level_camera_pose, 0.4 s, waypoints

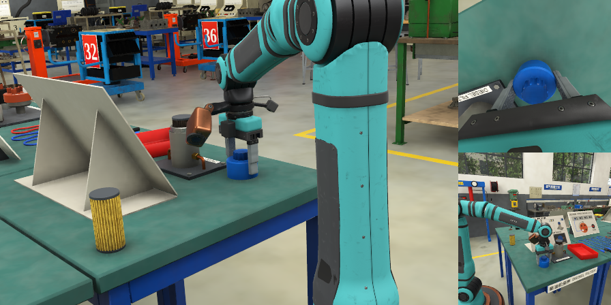R 8 398 1267, 0 100 0, 58 0 -81, 73. Base. Camera 423, -2 28 96, 100 6 0
R502600567500600500558500419073 B500500500

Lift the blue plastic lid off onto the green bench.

R502599567499600500558500419097
